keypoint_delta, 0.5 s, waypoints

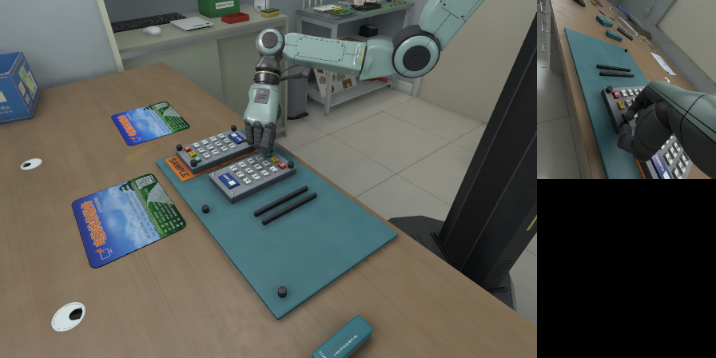R -12 482 738, 0 100 -1, -25 -1 -97, 0, tips 22 41 129, 24 69 131, 8 53 85, -13 48 75. Base. Camera 522, -2 62 78, 100 2 0

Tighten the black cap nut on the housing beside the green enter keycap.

R501501501509500492492500515t501507497i501494497m500500492r500501494 B500500500
